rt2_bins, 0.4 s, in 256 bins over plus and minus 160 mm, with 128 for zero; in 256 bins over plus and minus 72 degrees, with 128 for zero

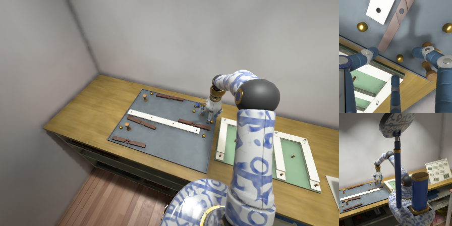R 585 122 93, -3 -2 -100, 100 1 -3, 67, tips 0 -42 147, 36 21 146, -36 20 147. Base. Camera 12 176 772, 60 21 -78, 33 -94 0

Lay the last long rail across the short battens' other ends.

0 111 203 128 128 127 128 136 128 128 128 128 128 128 128 128 128 128 128 128
